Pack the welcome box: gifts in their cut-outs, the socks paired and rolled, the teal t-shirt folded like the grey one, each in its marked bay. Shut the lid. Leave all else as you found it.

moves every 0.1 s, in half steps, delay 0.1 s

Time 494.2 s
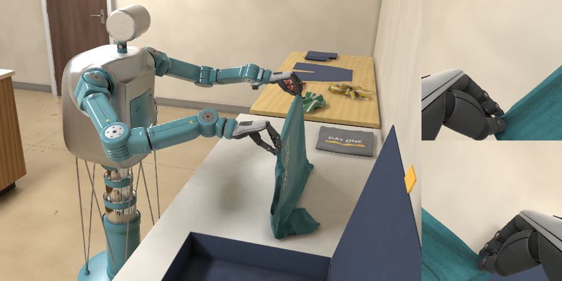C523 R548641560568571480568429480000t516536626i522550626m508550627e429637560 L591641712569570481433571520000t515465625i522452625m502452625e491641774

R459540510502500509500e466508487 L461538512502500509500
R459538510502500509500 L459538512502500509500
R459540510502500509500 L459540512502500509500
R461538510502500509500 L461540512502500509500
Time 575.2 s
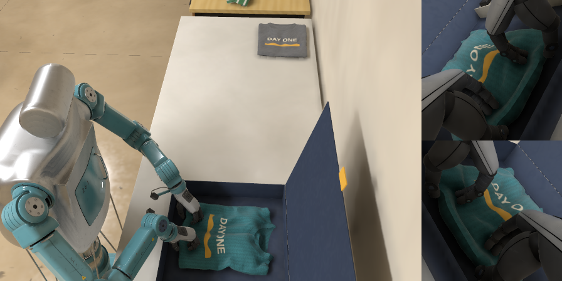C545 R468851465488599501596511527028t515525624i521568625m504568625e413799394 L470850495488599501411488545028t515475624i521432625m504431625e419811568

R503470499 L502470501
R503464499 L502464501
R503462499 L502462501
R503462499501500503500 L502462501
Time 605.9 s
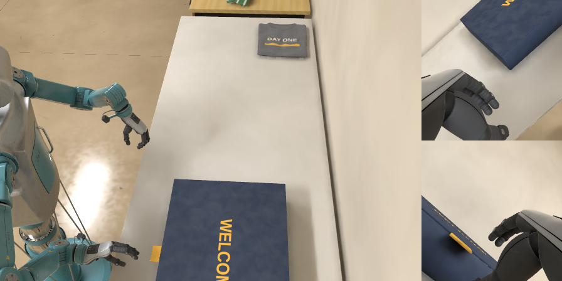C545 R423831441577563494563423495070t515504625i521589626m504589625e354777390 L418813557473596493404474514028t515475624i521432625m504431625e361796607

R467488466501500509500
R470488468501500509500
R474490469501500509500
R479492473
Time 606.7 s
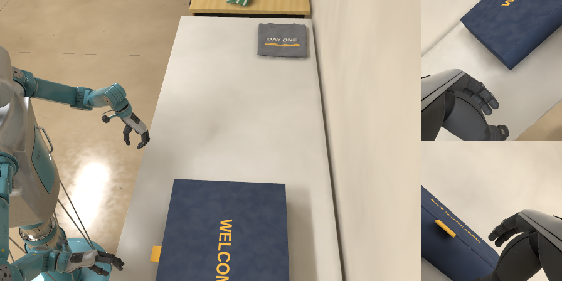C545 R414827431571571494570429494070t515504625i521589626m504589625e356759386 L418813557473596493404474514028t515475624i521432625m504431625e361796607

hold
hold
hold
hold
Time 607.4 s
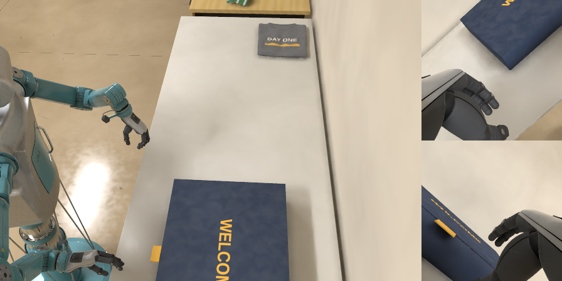C545 R414827431571570494570429494070t515504625i521589626m504589625e356759386 L418813557473596493404474514028t515475624i521432625m504431625e361796607

done
